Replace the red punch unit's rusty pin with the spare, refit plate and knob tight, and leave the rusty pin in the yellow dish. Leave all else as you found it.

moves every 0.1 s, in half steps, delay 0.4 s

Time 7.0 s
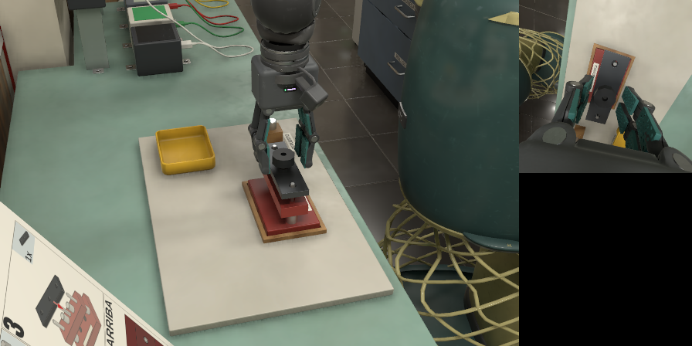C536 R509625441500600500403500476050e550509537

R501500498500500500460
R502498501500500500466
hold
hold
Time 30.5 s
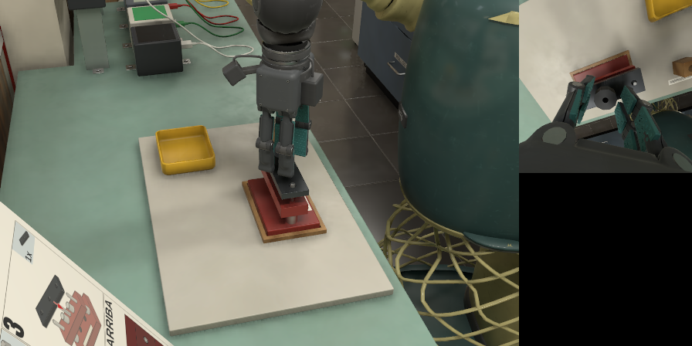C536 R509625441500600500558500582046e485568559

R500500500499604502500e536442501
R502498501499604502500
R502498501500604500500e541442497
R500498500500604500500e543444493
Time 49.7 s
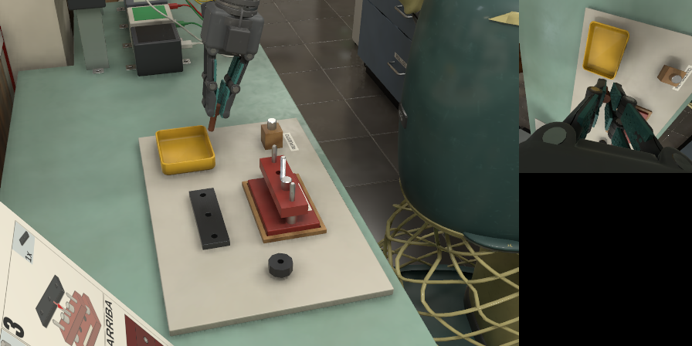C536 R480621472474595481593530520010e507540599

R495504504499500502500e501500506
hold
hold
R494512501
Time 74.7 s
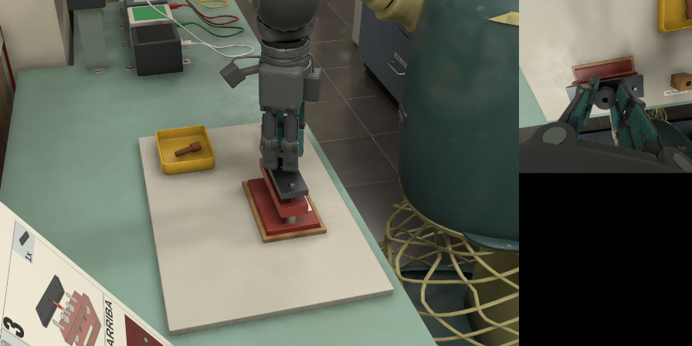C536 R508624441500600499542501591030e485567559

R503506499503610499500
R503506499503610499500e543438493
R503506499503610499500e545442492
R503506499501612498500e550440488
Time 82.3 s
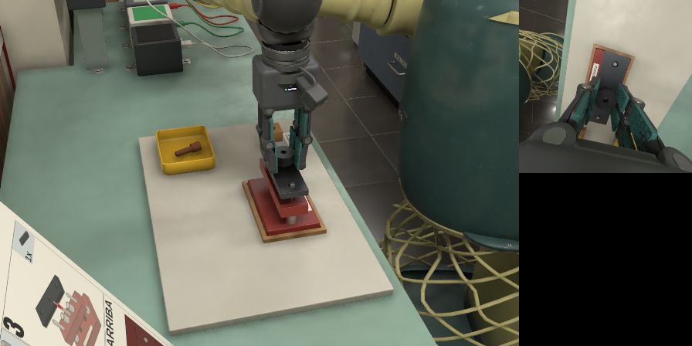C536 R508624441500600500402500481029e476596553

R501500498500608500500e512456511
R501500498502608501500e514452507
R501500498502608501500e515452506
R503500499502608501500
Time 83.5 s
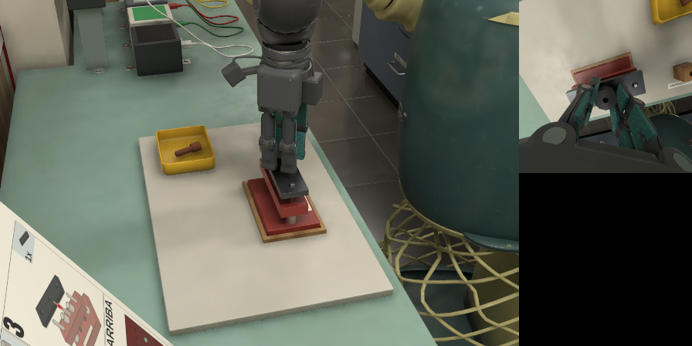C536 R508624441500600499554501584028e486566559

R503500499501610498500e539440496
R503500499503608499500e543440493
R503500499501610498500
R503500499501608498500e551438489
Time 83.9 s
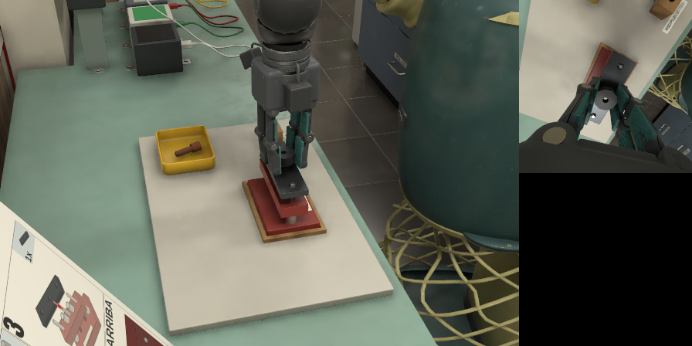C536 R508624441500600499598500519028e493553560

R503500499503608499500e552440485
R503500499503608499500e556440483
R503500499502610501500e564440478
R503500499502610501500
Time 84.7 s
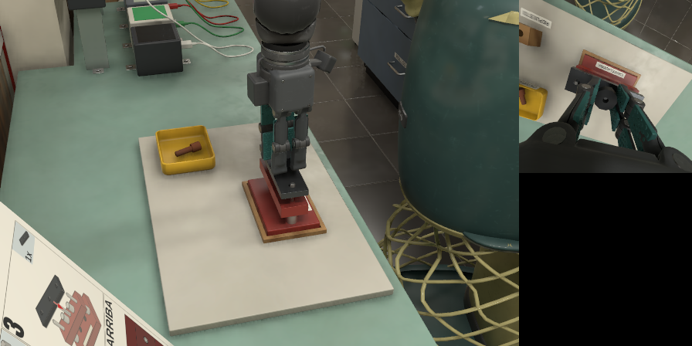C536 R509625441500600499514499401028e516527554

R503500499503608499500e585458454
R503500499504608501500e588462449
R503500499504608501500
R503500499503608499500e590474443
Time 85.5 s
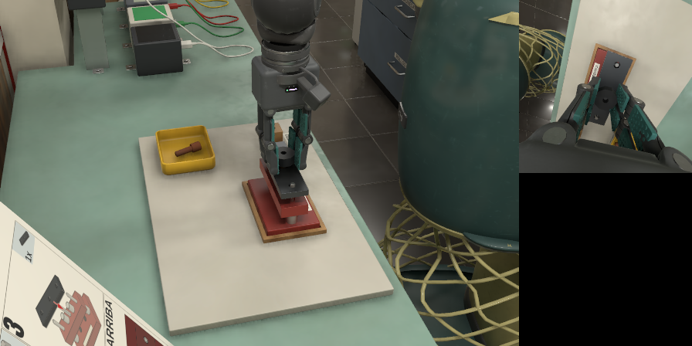C536 R509625441500600499400500492028e553508536

R501500498500500500500
hold
hold
R501500498500498500517
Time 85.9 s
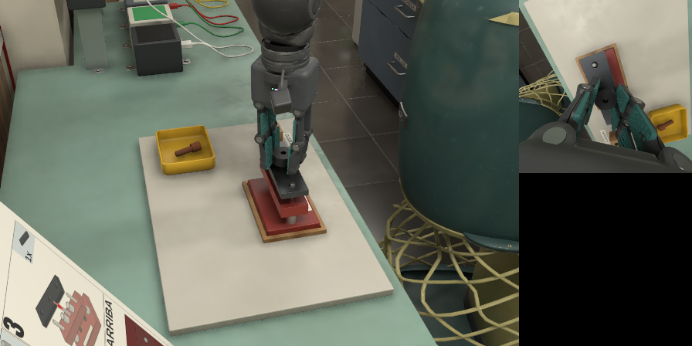C536 R509625441500600500408500540028e563507529

hold
hold
hold
R502500501500476500500
R502500501500432500500e441508540
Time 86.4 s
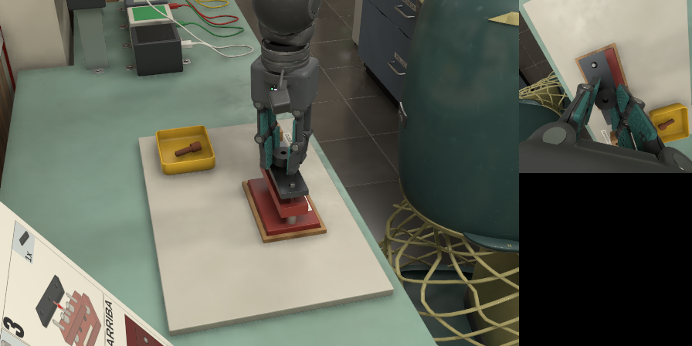C536 R509625440500600500408500540041e563507529

R499500502500402500500
R496500502498392499500e405524556
R501500498500390500500e404532555
R501500498500392500500
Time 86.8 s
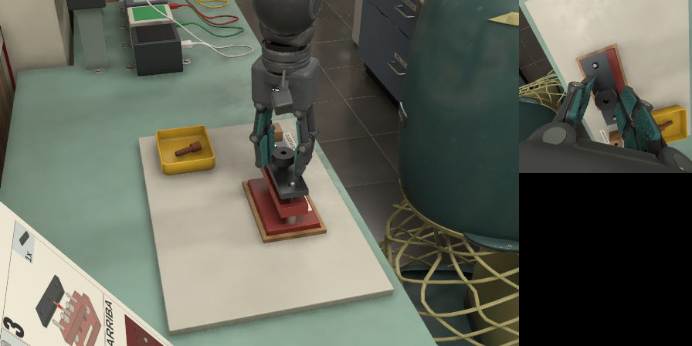C536 R509625440500600500404500527046e558508533

R500500500500392500500e412542544
R500500500498392499500
R500502500499390497500e413552537
R500502500501392498500e417556533
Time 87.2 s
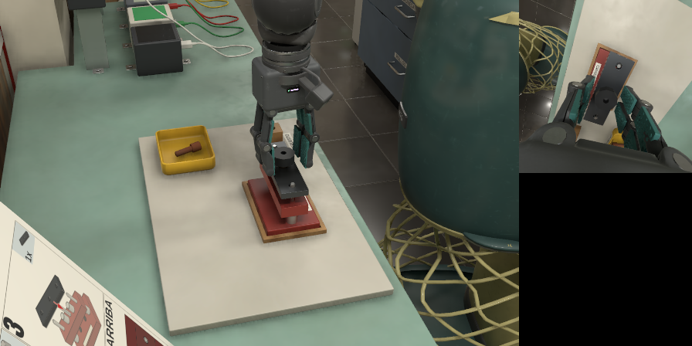C536 R509625441500600500414500449046e538514544

R500500500500392500500
R500500500500392500500e430560524
R503500499500392500500
R501502498498392499500e436566519
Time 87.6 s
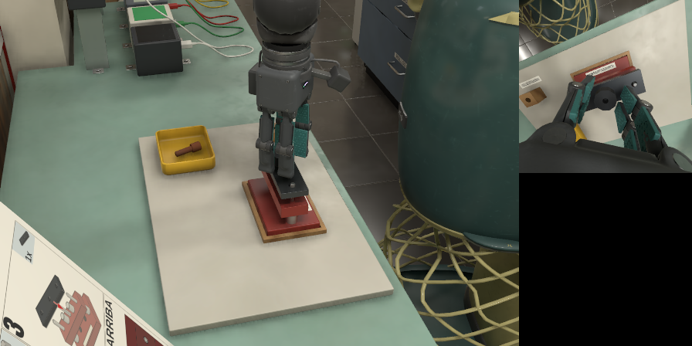C536 R509625441500600500478500402046e520524553

R501502498498392499500e438568516
R500502500500392500500e443566509
R500500500500390500500
R501500498500392500500e455562505
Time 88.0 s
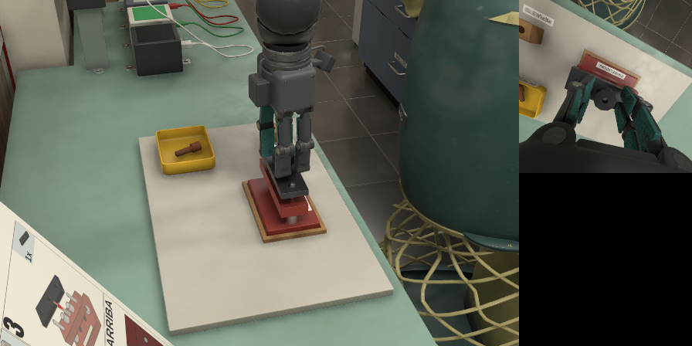C536 R509625441500600500555500417046e506537557

R500500500500392500500e457566502
R500502500500390500500e461564500
R500500500500392500500e465560498
R503500499500392500500
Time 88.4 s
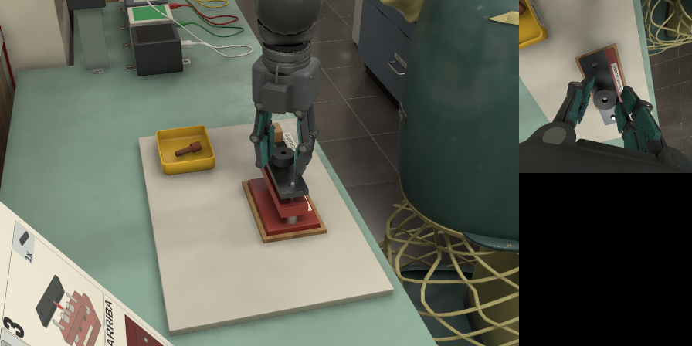C536 R509625441500600500599500483046e495551559

R500502500500392500500e472556495
R500500500500390500500e471560492
R500500500500392500500e475556490
R501500498500392500500e478552492
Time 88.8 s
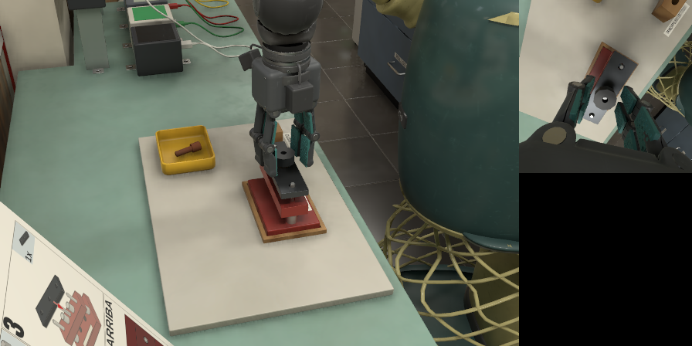C536 R509625441500600500580500559046e487564559

R501502498500390500500e482548490
R500502500500392500500e484546491
R502500501500392500500e484550489
R500500500500390500500e486548488
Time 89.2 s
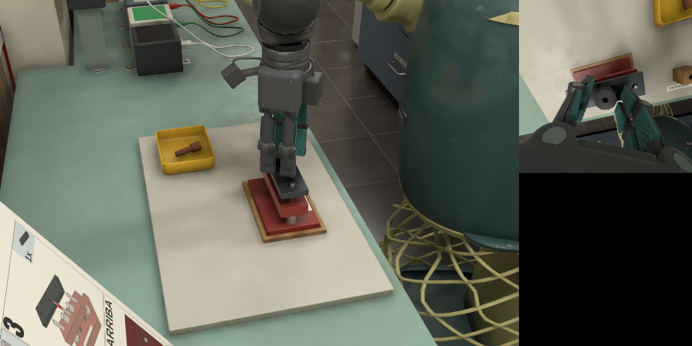C536 R509625441500600499512501599046e481576558

R500500500500392500500e489544488
R500502500500394500500e490542486
R500500500500396500500e492538487
R500500500500398500500e492536490
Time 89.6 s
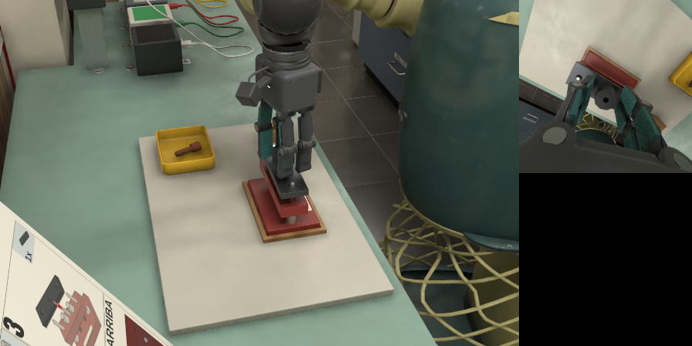C536 R509625441500600499436501577046e478587556

R500500500500412500500
R500500500500452500500e497516493
hold
hold
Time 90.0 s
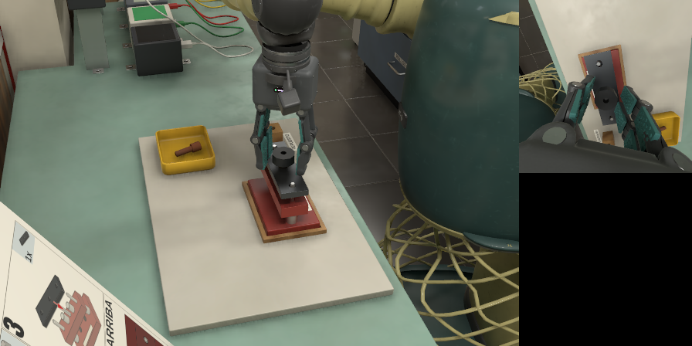C536 R508625441500600500400500509046e476595554

hold
R503500499500500500460
R501500498500500500460
R500500500500500500460
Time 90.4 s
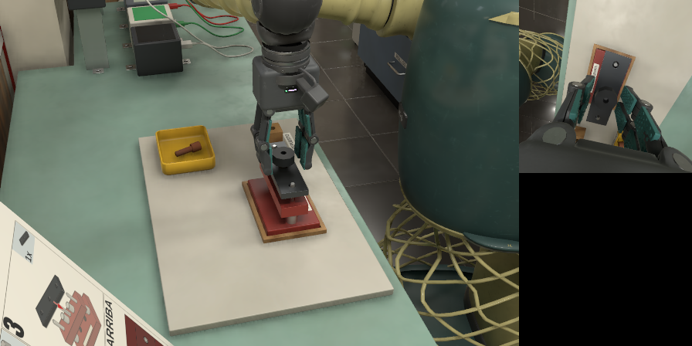C536 R508625441500600500403500478046e476598553

R502500501500500500470
R502500501
hold
R502500501500516500500
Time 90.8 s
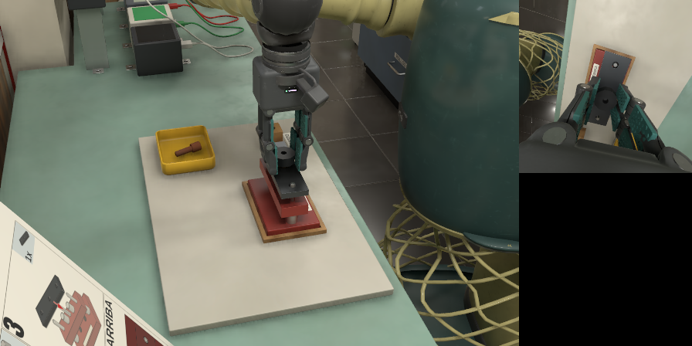C536 R508625441500600500403500478029e476597553

R502500501500556500500e504480505
R502500501500590500500e505472506
R502500501502602501500e508464506
R502500501502606501500e510458510
R502500501500606500500e512458508
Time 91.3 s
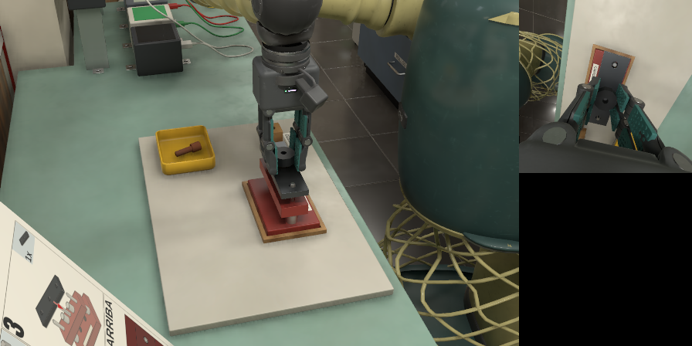C536 R508625441500600500401500487028e476595554

R503500499502606501500e512454511
R503500499503606499500e514452507
R503500499503608499500e516452509
R503500499502610501500e517450507
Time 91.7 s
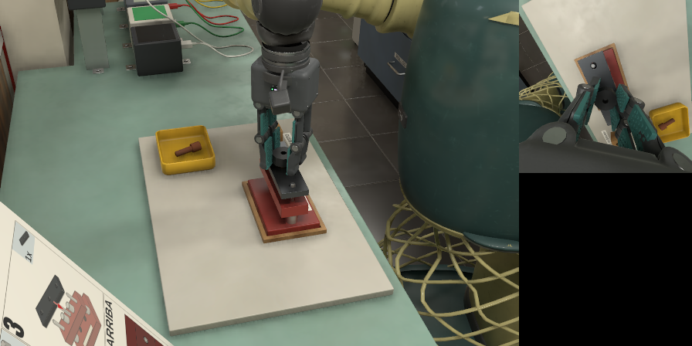C536 R508625441500600499419500558028e478588556

R503500499502610501500
R503500499502610501500e523444506
R503500499503610499500e522450503
R503500499503610499500e525446503
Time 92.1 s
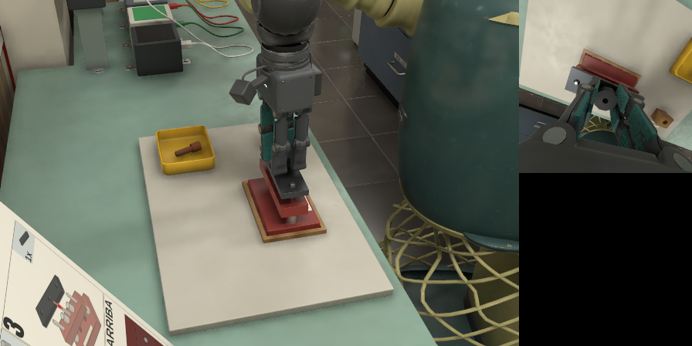C536 R508625441500600499485501599028e481578558

R503500499503608499500e530440502
R503500499503608499500e532442500
R503500499503610499500e536440498
R503500499503610499500e537440496
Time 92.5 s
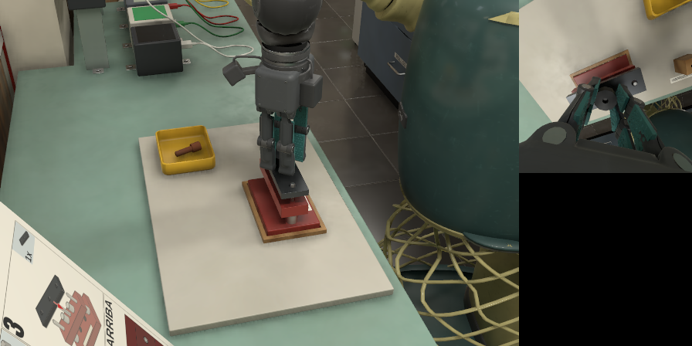C536 R508625441500600499562501578028e486566559

R503500499503608499500
R503500499503610499500e545438492
R503500499502608501500
R503502499502608501500e552438488
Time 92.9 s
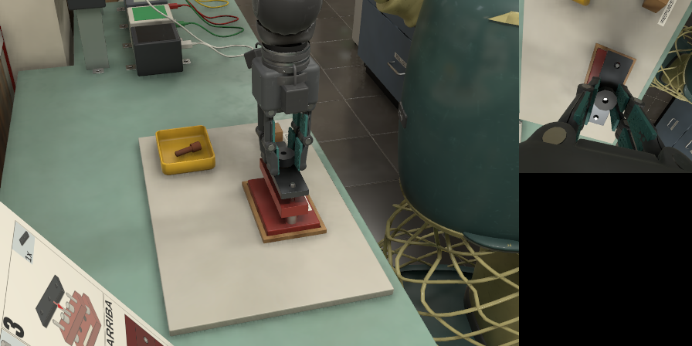C536 R508625441500600499600500509028e493553560

R503502499503608499500
R503502499503610499500e560438480
R503502499502608501500
R503502499502608501500e569442474
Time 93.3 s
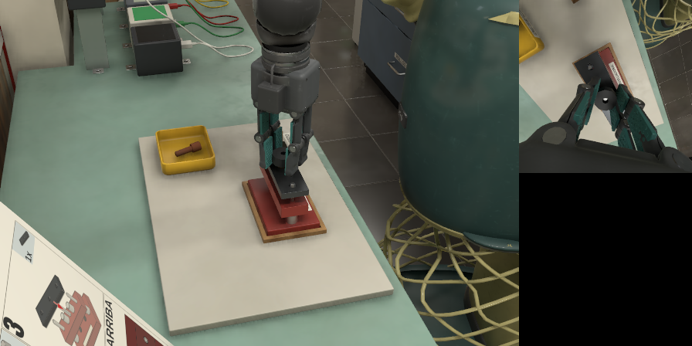C536 R509625441500600499575500434028e503540558

R503502499502608501500
R503500499503608499500e577446466
R503500499503608499500
R502500501503608499500e584452456
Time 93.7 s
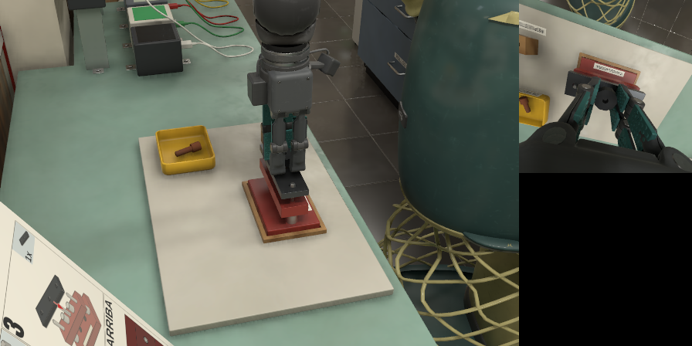C536 R509625441500600499503499400028e517527554

R503500499504608501500e583458453
R502500501504610501500
R502500501503606499500e589470445
R502500501503596499500
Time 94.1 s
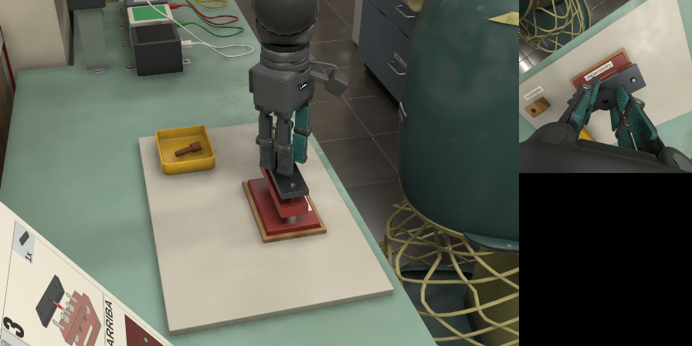C536 R509625441500600499430499429028e534515547

R502500501503586499500e574484449
R502500501503570499500e571490450
R502500501503536499500
R502500501503510499500
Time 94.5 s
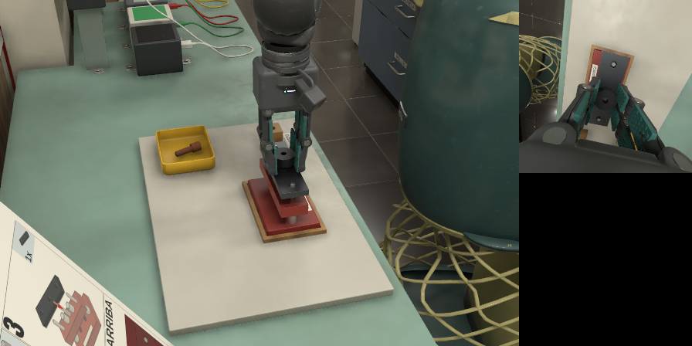C536 R509625441500600499400500500028e553508536

hold
hold
R502500501501500498518
hold
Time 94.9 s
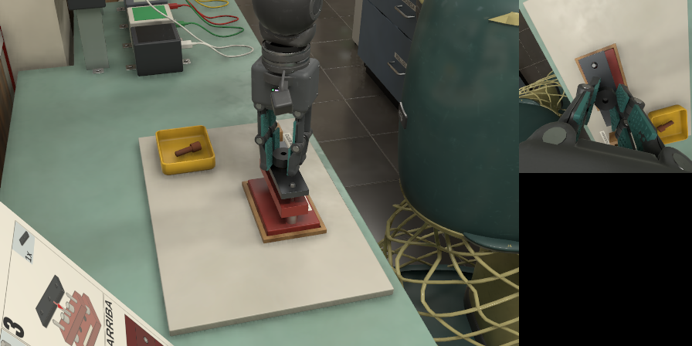C536 R509625441500600499408500540028e562507530

hold
hold
R501500498500482500500
R501500498500440500500
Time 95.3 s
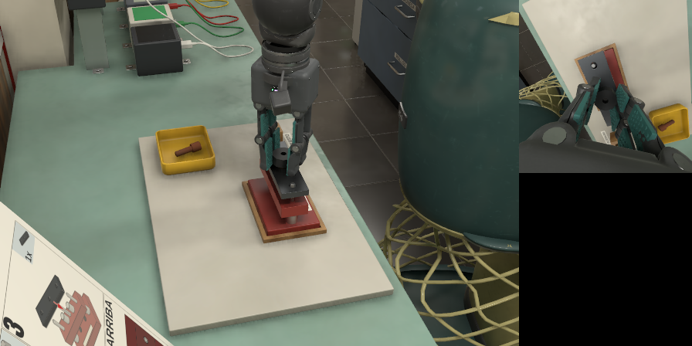C536 R509625441500600499408500540032e562507530

R500500500500406500500e421514548
R497500501500392500500
R499500502500390500500e406530555
R503500499500392500500
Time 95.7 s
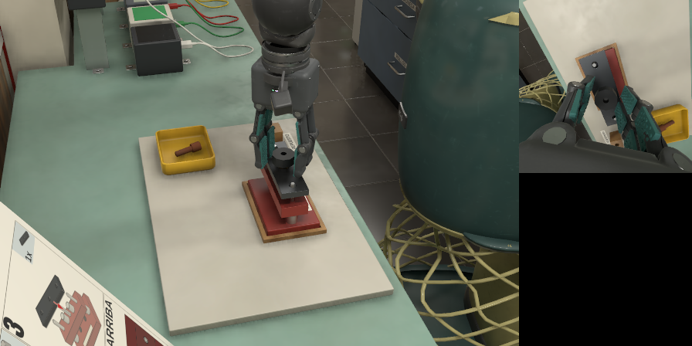C536 R509625441500600499405500530046e558507532

R500500500498392499500e409542547
R500500500499392497500
R500502500501392498500e413552537
R500502500500392500500
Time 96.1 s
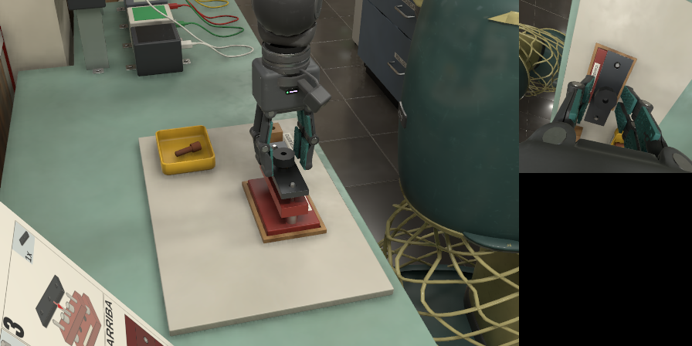C536 R509625441500600500412500452046e539513544

R500502500498392499500e422558531
R501500498498392499500e423562527
R500500500500392500500
R500500500500392500500e437562517
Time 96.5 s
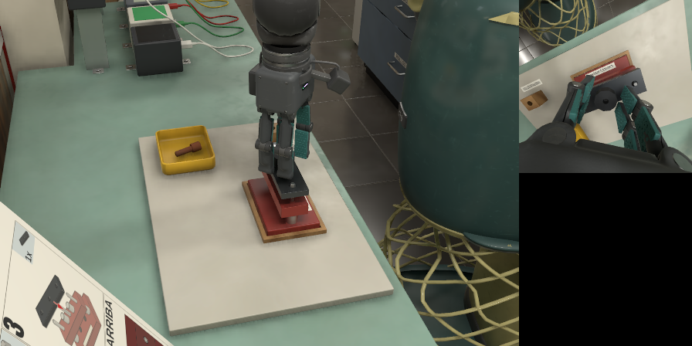C536 R509625441500600500474500403046e521524552

R501500498500390500500
R498502499500392500500e444566510
R501502498500394500500
R502502501501392498500e452566506
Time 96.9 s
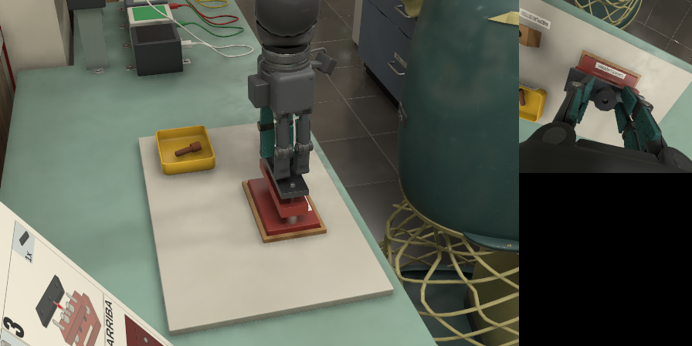C536 R509625441500600500552500415046e506537557

R502500501500390500500e453566504
R500500500498390499500
R500500500500392500500e465560498
R501500498500392500500
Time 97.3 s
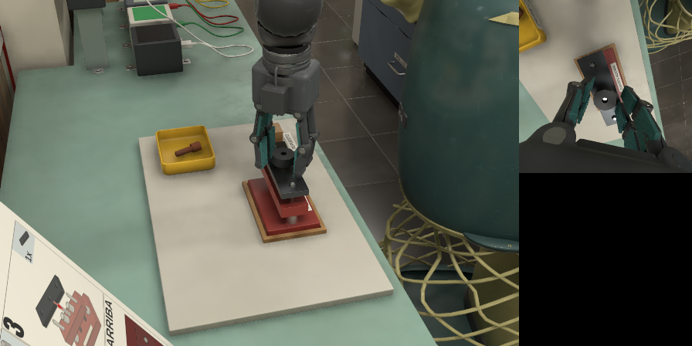C536 R509625441500600500598500478046e495550559

R501502498500392500500e470558494
R500500500500390500500e471558492
R500502500500390500500e474558492
R500502500500392500500e480552491
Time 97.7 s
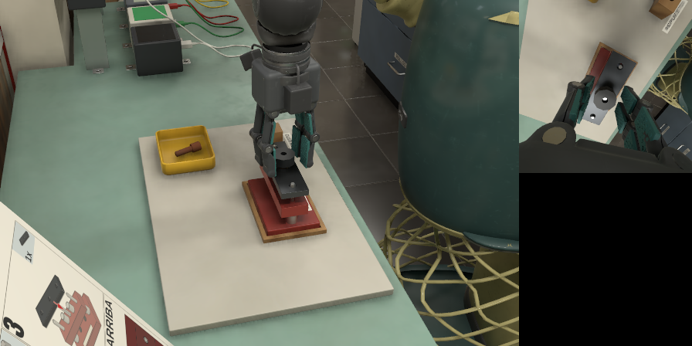C536 R509625441500600500583500556046e487564559

R503500499500392500500e482550490
R501500498500392500500e484548489
R500500500500392500500e484550489
R500500500500392500500
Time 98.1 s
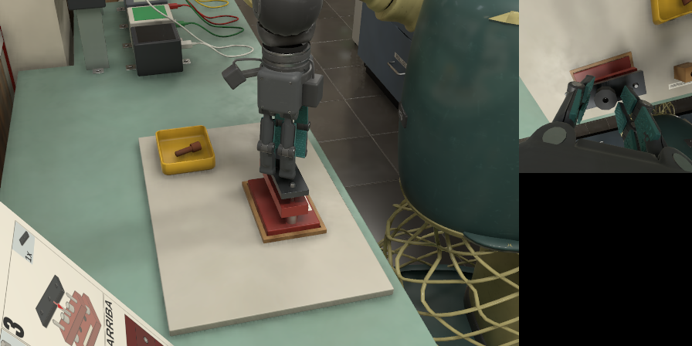C536 R509625441500600500515500599046e482576558

R502502501500392500500e488544489
R500500500500394500500e489544488
R500500500500396500500e491542489
R500500500500396500500e492540487
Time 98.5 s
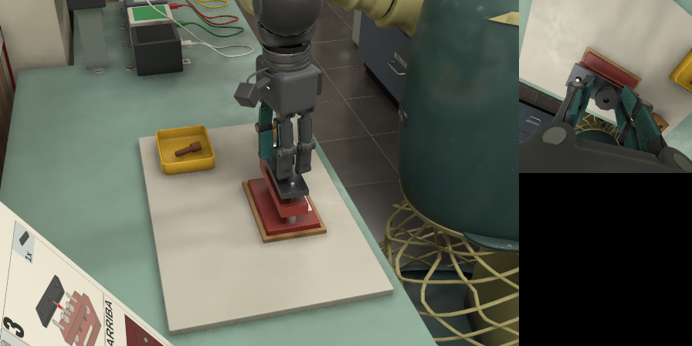C536 R509625441500600500439500579046e478586556

R501500498500408500500
R500502500500444500500
R500500500e499510494
Re499506497
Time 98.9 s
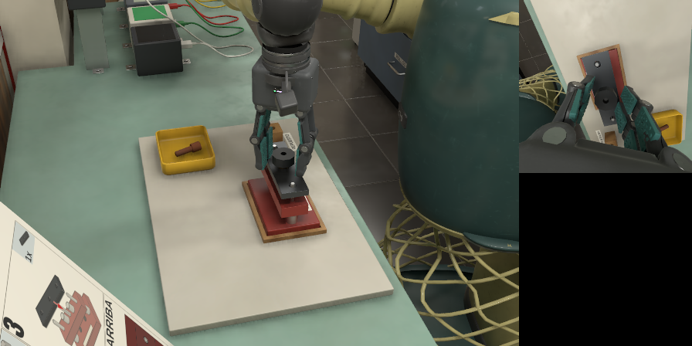C536 R509625441500600500401500512046e476595554

hold
R501500498500500500460
R502500501500500500460
R500500500500500500460
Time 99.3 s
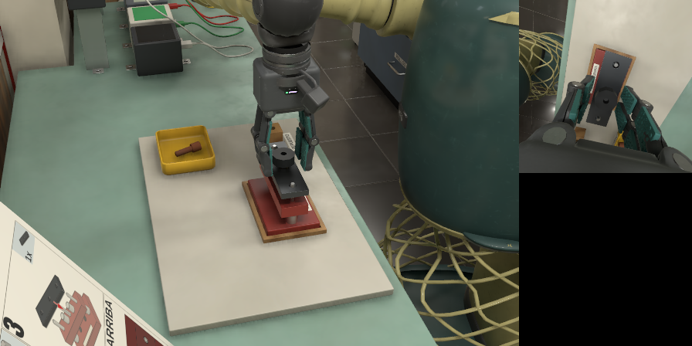C536 R509625441500600500403500478046e476598553

R500500500500500500470
R503500499500510500500
R503500499500548500500e502486504
R503500499500586500500e505472506
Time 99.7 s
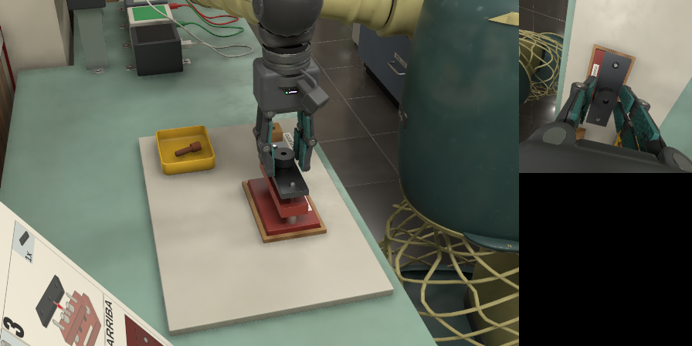C536 R508626441500600500403500478029e476597553

R503500499500602500500e508462510
R503500499500606500500e510460507
R503500499502608501500e510458510
R503500499501606498500e512456511
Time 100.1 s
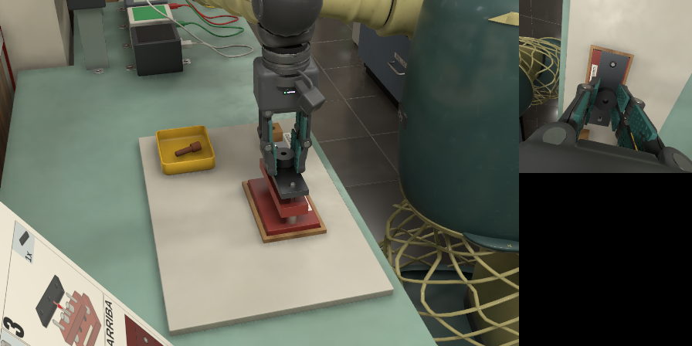C536 R508626441500600500400500501029e476594554

R503500499501606498500e513454509
R503500499502606501500e514454507
R503500499502608501500e517452507
R503500499503610499500e520448506
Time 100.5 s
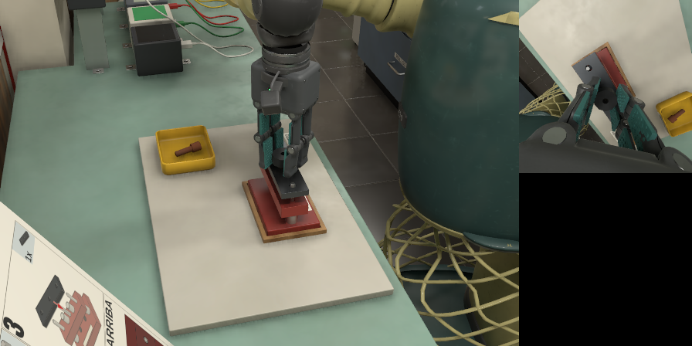C536 R508626441500600499430500571029e478585556

R503500499503612499500e523444506
R503500499502612501500e524444504
R503500499502612501500
R503500499503612499500e529440500
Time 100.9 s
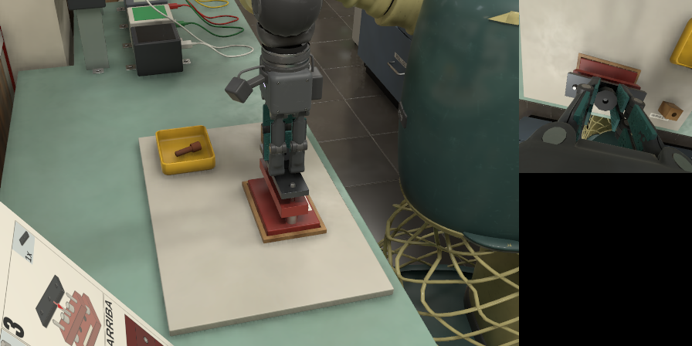C536 R508626441500600499501501600028e482575558

R504500498503610499500e530446499
R503500499503610499500e534442497
R504500498503612499500e538438497
R503500499503612499500e541438494
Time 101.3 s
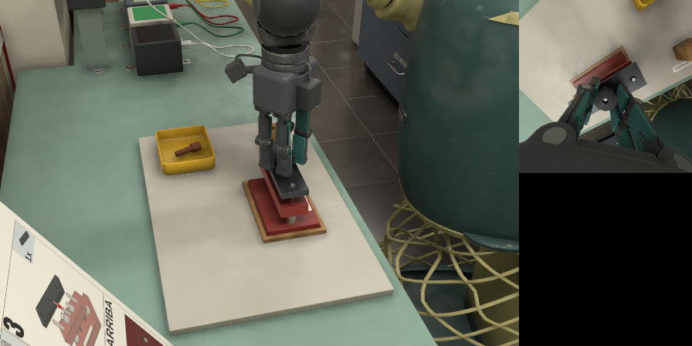C536 R508626441500600499574501567028e487563560

R503500499502612501500
R503500499502610501500e548436490
R503500499503610499500
R503500499503612499500e557436484
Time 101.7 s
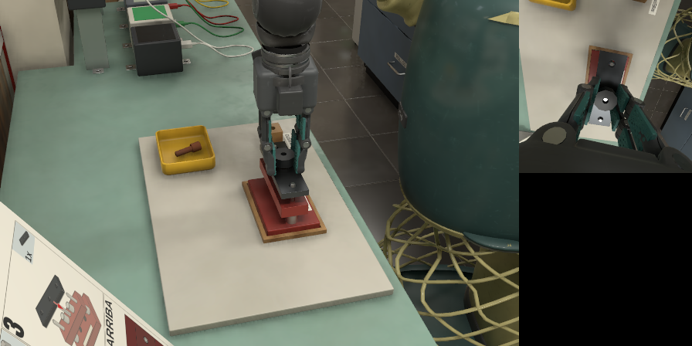C536 R508626441500600499600500491028e495550559

R503500499502612501500
R503500499502610501500e568438476
R503500499502610501500
R503500499503612499500e576440467
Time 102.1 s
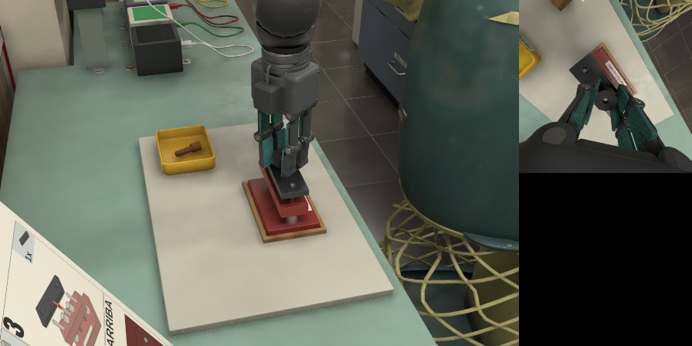C536 R509626441500600499561499421028e506537557

R503500499503614499500e578444464
R503500499504612501500e583448457
R503500499504582501500
R501500498503540499500
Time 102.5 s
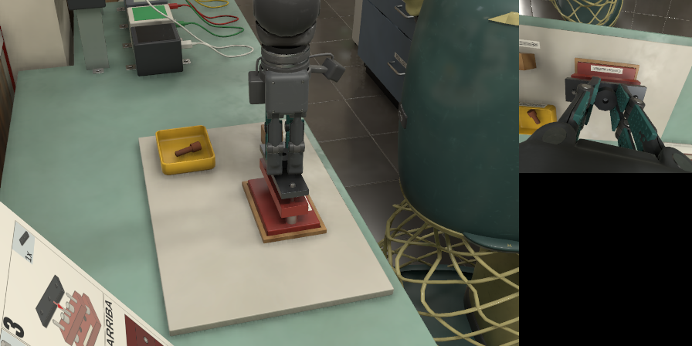C536 R509626441500600499485499401028e521524553

hold
hold
R501500498500508500527
hold
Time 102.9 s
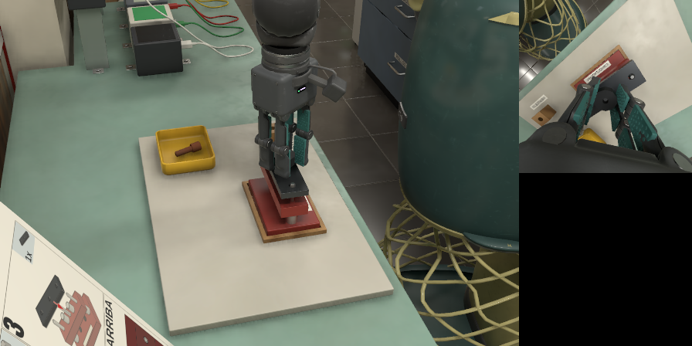C536 R509626441500600500429500429029e532517547

hold
hold
R499494502
R500478500
